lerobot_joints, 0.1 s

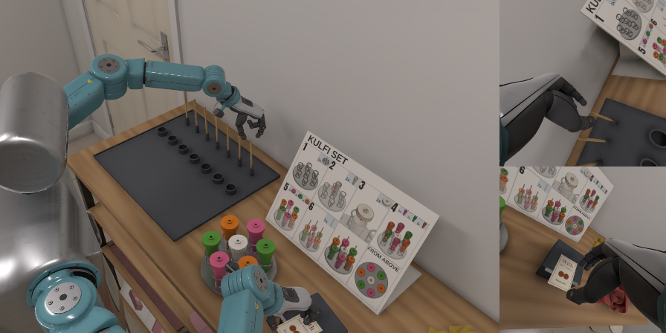R joints 99 76 -101 131 50 -71 75, 444 -318 150, 0 0 -100, 98 -19 0, 55, tips 15 12 124, 21 82 125, 4 82 126. L joints 105 35 -111 62 99 -43 9, 674 259 170, 0 0 -100, -95 31 0, 16, tips 15 -25 124, 15 -68 125, 7 -44 74. Torso joints 338. Base. Camera 99 -749 1083, 37 65 -67, 87 -49 1
{"right_j1.pos": 99.4, "right_j2.pos": 75.7, "right_j3.pos": -101.0, "right_j4.pos": 131.1, "right_j5.pos": 49.8, "right_j6.pos": -70.9, "right_j7.pos": 74.7, "right_grip.pos": 57, "right_thumb_x.pos": 14.9, "right_thumb_y.pos": 11.9, "right_thumb_z.pos": 124.3, "right_index_x.pos": 20.8, "right_index_y.pos": 81.9, "right_index_z.pos": 125.1, "right_middle_x.pos": 4.0, "right_middle_y.pos": 82.2, "right_middle_z.pos": 125.7, "left_j1.pos": 104.9, "left_j2.pos": 35.1, "left_j3.pos": -111.0, "left_j4.pos": 61.9, "left_j5.pos": 98.7, "left_j6.pos": -43.1, "left_j7.pos": 8.8, "left_grip.pos": 16, "left_thumb_x.pos": 15.1, "left_thumb_y.pos": -25.3, "left_thumb_z.pos": 124.4, "left_index_x.pos": 15.2, "left_index_y.pos": -68.0, "left_index_z.pos": 125.2, "left_middle_x.pos": 6.5, "left_middle_y.pos": -43.7, "left_middle_z.pos": 74.1, "t1.pos": 338.0, "forward.pos": 0.0, "left.pos": 0.0, "turn_left.pos": 0.0}

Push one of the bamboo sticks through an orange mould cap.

{"right_j1.pos": 99.4, "right_j2.pos": 75.6, "right_j3.pos": -101.0, "right_j4.pos": 131.1, "right_j5.pos": 49.8, "right_j6.pos": -70.9, "right_j7.pos": 74.7, "right_grip.pos": 58, "right_thumb_x.pos": 15.1, "right_thumb_y.pos": 11.7, "right_thumb_z.pos": 124.3, "right_index_x.pos": 20.7, "right_index_y.pos": 81.9, "right_index_z.pos": 125.1, "right_middle_x.pos": 4.0, "right_middle_y.pos": 82.1, "right_middle_z.pos": 125.7, "left_j1.pos": 104.8, "left_j2.pos": 35.2, "left_j3.pos": -111.2, "left_j4.pos": 62.2, "left_j5.pos": 98.4, "left_j6.pos": -42.8, "left_j7.pos": 9.2, "left_grip.pos": 17, "left_thumb_x.pos": 15.3, "left_thumb_y.pos": -25.0, "left_thumb_z.pos": 124.1, "left_index_x.pos": 14.8, "left_index_y.pos": -67.8, "left_index_z.pos": 125.1, "left_middle_x.pos": 6.5, "left_middle_y.pos": -43.7, "left_middle_z.pos": 74.2, "t1.pos": 338.0, "forward.pos": 0.1, "left.pos": 0.1, "turn_left.pos": 0.0}
